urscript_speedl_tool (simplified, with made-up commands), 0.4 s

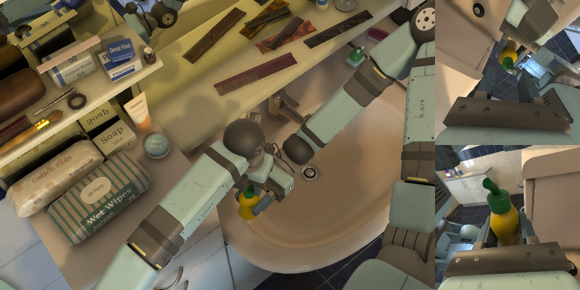R -22 1101 491, -70 9 -71, -72 0 70, 40. L -21 998 491, 0 100 0, 92 0 -40, 44. Camera 1322, -7 86 50, 100 8 0

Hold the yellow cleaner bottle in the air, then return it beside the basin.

right: speedl(in_tool([0.001, -0.001, 0.005, 0.01, -0.01, 0.00]), a=5)
right: rq_move(158)
left: speedl(in_tool([0.000, 0.000, 0.000, 0.00, 0.00, 0.00]), a=5)
left: rq_move(136)
